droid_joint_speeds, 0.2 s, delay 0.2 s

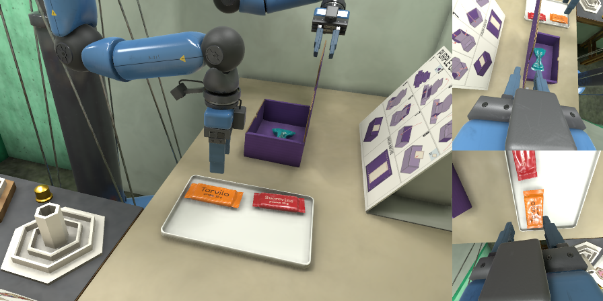R joints 7 -6 110 1 -104 -13, 395 -253 98, 0 1 -100, 11 -99 -1, 62. L joints 12 26 79 48 -110 -88, 571 160 226, -3 -72 -69, -100 3 1, 30. Torso joints 761. Base. Camera 546 -811 483, -20 82 -54, 96 26 4

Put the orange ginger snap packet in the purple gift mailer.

[0.01, -0.01, -0.15, -0.01, 0.16, 0.00, 0.34, 0.00, -0.01, 0.01, 0.00, 0.00, 0.00, 0.68, 0.000, 0.000, 0.000, 0.00]
